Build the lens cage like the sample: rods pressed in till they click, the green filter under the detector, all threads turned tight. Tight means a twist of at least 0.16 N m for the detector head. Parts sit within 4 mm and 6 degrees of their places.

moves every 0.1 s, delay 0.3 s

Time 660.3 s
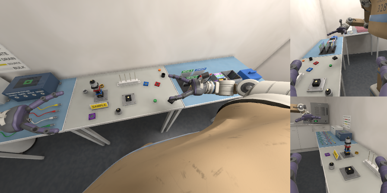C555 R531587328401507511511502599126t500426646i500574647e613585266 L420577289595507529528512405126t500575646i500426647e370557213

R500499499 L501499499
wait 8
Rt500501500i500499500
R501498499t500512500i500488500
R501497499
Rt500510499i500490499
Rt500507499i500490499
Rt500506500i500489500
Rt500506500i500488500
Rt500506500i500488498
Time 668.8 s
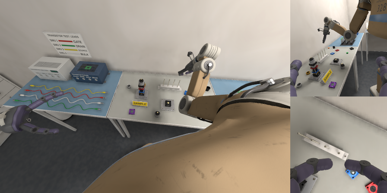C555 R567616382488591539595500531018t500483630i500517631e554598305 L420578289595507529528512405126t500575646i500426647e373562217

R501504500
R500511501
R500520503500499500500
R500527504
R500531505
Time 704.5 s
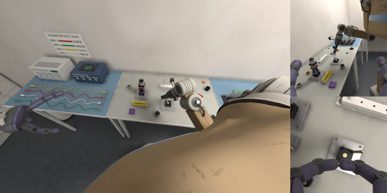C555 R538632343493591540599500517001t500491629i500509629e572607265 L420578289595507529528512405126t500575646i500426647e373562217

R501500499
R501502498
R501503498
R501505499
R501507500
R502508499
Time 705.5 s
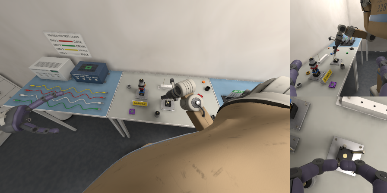C555 R538633343492591541598500517001t500491628i500509629e573607265 L420578289595507529528512405126t500575646i500426647e373562218

R502504498t500508495i500486492
R502500498t500501500i500499500
R502495499t500498500i500502500
R502490500t500496500i500504500
R501486508t500493501i500507500
R500486517t500493500
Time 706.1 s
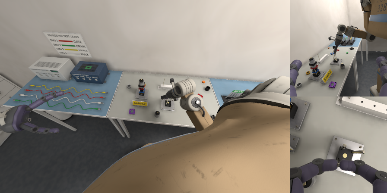C555 R538633343493591540598500517001t500491629i500509629e572607265 L420578289595507529528512405126t500575646i500426647e373562217

R500489523t500496501i500504501
R500493528i500502501
R501494537
R501495545
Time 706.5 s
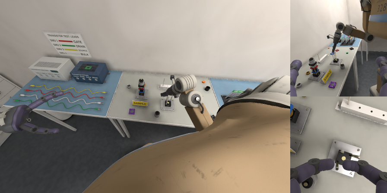C555 R538628347493591540598500517014t500484630i500515630e569608271 L420577289595507529528512405126t500575646i500426647e373562217

R500503549
R500512549
R500517547
R501518542
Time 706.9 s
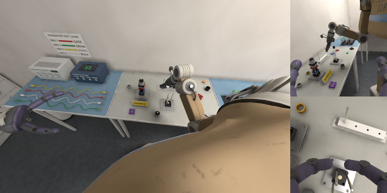C555 R537626363492592539598501517017t500483630i500516630e561607284 L420577289595507529528512405126t500575646i500426647e373562217

R501514531
R501509520
R501504509
hold
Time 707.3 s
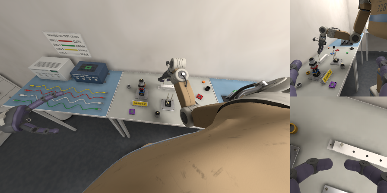C555 R537633383492592539598501517017t500483630i500516630e554602297 L420578289595507529529512405126t500575646i500426647e373562216

R501499499
hold
Rt500506500i500495500
R500498500
